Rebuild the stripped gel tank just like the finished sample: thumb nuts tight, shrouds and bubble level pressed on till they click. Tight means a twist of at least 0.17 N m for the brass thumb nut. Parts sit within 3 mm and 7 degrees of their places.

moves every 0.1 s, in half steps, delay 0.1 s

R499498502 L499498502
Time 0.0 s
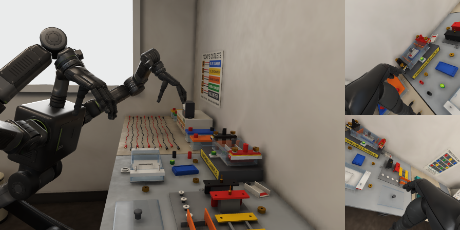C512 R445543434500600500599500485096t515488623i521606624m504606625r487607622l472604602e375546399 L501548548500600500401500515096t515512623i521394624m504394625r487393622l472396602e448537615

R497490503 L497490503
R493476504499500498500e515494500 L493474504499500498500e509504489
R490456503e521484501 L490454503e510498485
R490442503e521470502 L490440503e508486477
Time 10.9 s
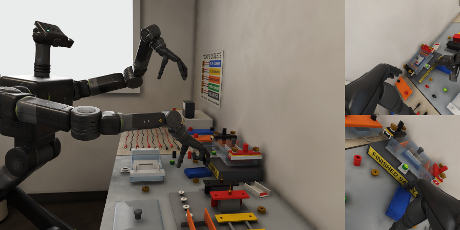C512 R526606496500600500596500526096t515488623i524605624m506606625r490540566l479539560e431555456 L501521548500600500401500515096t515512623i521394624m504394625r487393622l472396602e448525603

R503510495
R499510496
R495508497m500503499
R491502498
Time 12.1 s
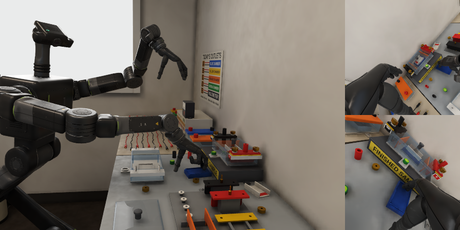C512 R522609493501600500596499526096t515488623i524605624m506606625r490540566l479539560e429556449 L501521548500600500401500515096t515512623i521394624m504394625r487393622l472396602e448525603

R509482504
R505478503
R500482500
hold
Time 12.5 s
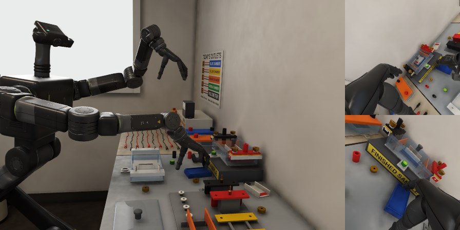C512 R524607494501600500596500526096t515488623i524605624m506606625r490540566l479539560e430555452 L501521548500600500401500515096t515512623i521394624m504394625r487393622l472396602e448525603

hold
hold
R512502505501502502500
R523506508
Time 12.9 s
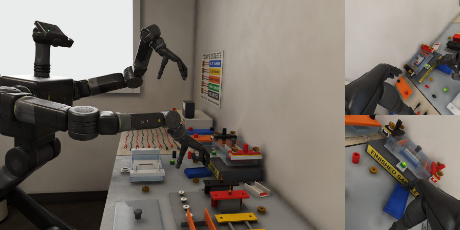C512 R524606494501600500596500526096t515488623i524605624m506606625r490540566l479539560e430554452 L501521548500600500401500515096t515512623i521394624m504394625r487393622l472396602e448525603

R524512512
R514514506
R505514503
R500512500
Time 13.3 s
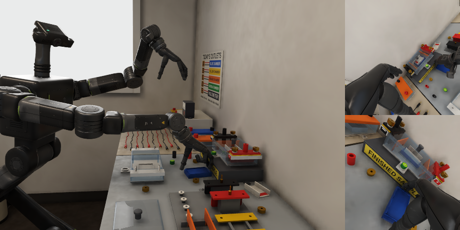C512 R528609496499600500597501526096t515488623i524605624m507604626r490540566l479539560e432555460 L501521548500600500401500515096t515512623i521394624m504394625r487393622l472396602e448525603

R498508499m500503499
R495502497
R485500492m499504499
R476498490
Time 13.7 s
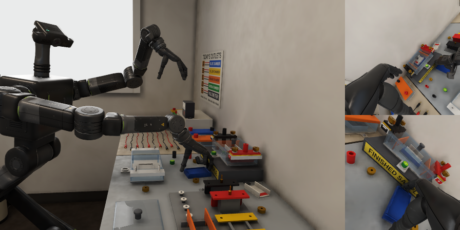C512 R528610496500600500597500526096t515488623i524605624m507605625r490540566l479539560e432556460 L501521548500600500401500515096t515512623i521394624m504394625r487393622l472396602e448525603

R468498488m499502500
R468498488m500500501
R475498492m500499500
hold
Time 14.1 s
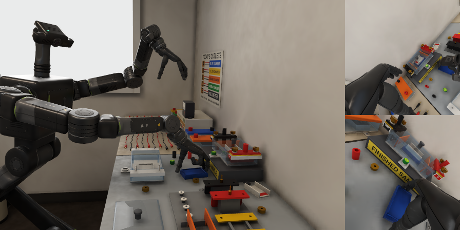C512 R523610493500600500597500525096t515488623i524606624m506608625r490540566l479539560e430557452 L501521548500600500401500515096t515512623i521394624m504394625r487393622l472396602e448525603

R501494502
R509488504
R509480504
R504478501
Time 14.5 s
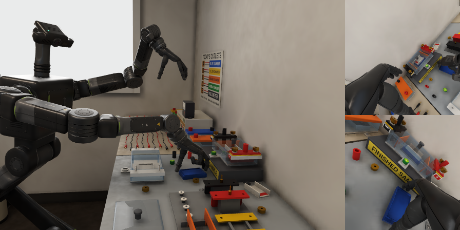C512 R523610494500600500597500526096t515488623i524606624m506607625r490540566l479539560e430557452 L501521548500600500401500515096t515512623i521394624m504394625r487393622l472396602e448525603

hold
hold
R498496501
hold
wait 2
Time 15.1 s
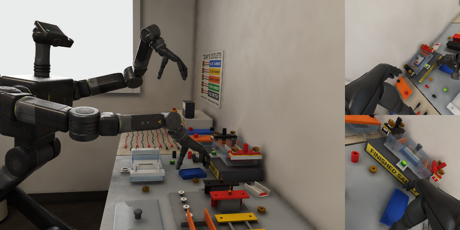C512 R524607494500600500597500526096t515488623i524606624m506607625r490540566l479539560e430555453 L501521548500600500401500515096t515512623i521394624m504394625r487393622l472396602e448525603

Rt500495498i498509496m498510499
Ri498510495
hold
Ri500504498
hold
